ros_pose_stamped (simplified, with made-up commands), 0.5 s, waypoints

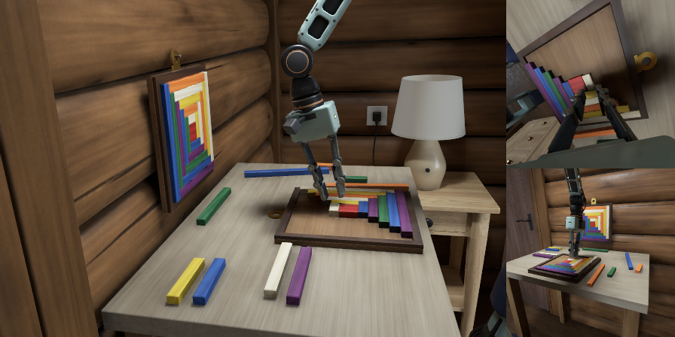R 441 -107 64, -26 0 -97, 96 -12 -25, 26. Base. Camera 375 802 403, 24 -92 -30, -97 -24 -5
pose: {position: {x: 0.4414, y: -0.1074, z: 0.0640}, orientation: {x: -0.742, y: -0.658, z: 0.095, w: 0.086}}
gripper: {position: 0.0262}
base: {forward: 0.0000, left: 0.0000, turn_left: 0.000}

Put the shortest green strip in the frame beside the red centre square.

pose: {position: {x: 0.4267, y: -0.1902, z: 0.0655}, orientation: {x: -0.896, y: -0.436, z: 0.072, w: 0.034}}
gripper: {position: 0.0322}
base: {forward: -0.0001, left: -0.0001, turn_left: 0.000}
